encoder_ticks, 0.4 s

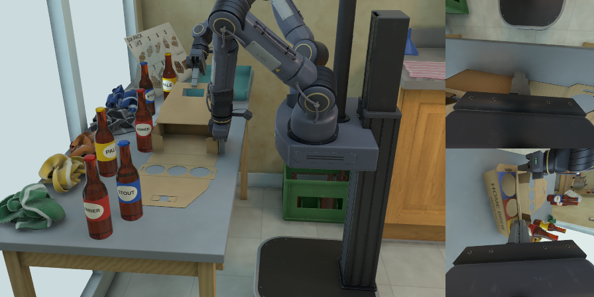R joints 29 36 28 98 17 51 -15, 481 -123 188, 3 75 -66, 1 66 75, 1. L joints -3 47 12 124 -61 19 68, 357 67 17, 2 -21 -98, 3 98 -21, 0. Torso joints 533. Base. Camera 177 1523 719, 11 -90 -43, -99 -12 -1
2380,2454,2364,3168,2237,2634,1874,1,2019,2587,2180,3456,1353,2265,2823,0,533,0,0,2048

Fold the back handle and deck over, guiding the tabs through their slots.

2376,2432,2365,3193,2236,2626,1882,0,2056,2484,2212,3552,1366,2287,2811,0,533,0,0,2048
